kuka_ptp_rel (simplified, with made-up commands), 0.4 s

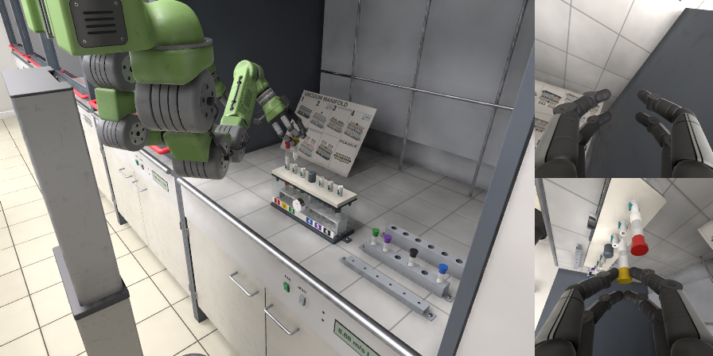R joints -44 31 34 55 57 164 91, 564 35 272, 36 -56 -74, 83 55 -1, 12, tips 18 -13 147, 18 15 148, -18 6 144, -18 -8 145. L joints 30 -5 64 77 122 145 33, 510 446 269, 37 21 -91, -50 86 0, 36, tips 19 26 147, 18 -26 147, -18 -26 147, -18 26 147. Torso joints 838. Base. Camera -159 -802 695, 52 72 -46, 81 -59 -1

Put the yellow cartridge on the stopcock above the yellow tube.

R: PTP_REL {A1 -0.13, A2 0.45, A3 -0.84, A4 0.10, A5 0.48, A6 -0.47, A7 0.73}
R: GRIP(0.0)
L: PTP_REL {A1 0.17, A2 0.12, A3 -0.14, A4 -0.05, A5 0.19, A6 -0.08, A7 -0.02}
L: GRIP(36.5)
